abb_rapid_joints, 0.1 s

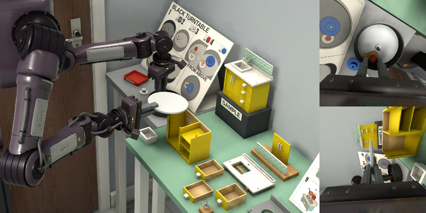R joints -26 36 -37 121 28 1 103, 427 -96 175, 93 34 -11, -10 -4 -99, 7. L joints 20 -3 -7 78 -1 -98 -48, 549 155 62, 0 0 -100, -84 -54 0, 24. Torso joints 838. Base. Camera -81 -1435 1154, 30 77 -56, 94 -35 3
T_ROB_R: MoveAbsJ [-26.5,36.2,-37.3,120.6,27.8,0.6,103.5], vmax, fine, tool0;
T_ROB_R: g_MoveTo 7.0;
T_ROB_L: MoveAbsJ [19.9,-2.9,-7.5,77.6,-1.2,-97.8,-48.3], vmax, fine, tool0;
T_ROB_L: g_MoveTo 23.6;
Set_torso [837.6];
Set_base [0.0,0.0,0.0];

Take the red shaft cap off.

T_ROB_R: MoveAbsJ [-26.5,36.2,-37.3,120.6,27.9,0.7,103.5], vmax, fine, tool0;
T_ROB_R: g_MoveTo 0.1;
T_ROB_L: MoveAbsJ [19.7,-2.9,-7.4,76.5,-1.3,-96.4,-48.2], vmax, fine, tool0;
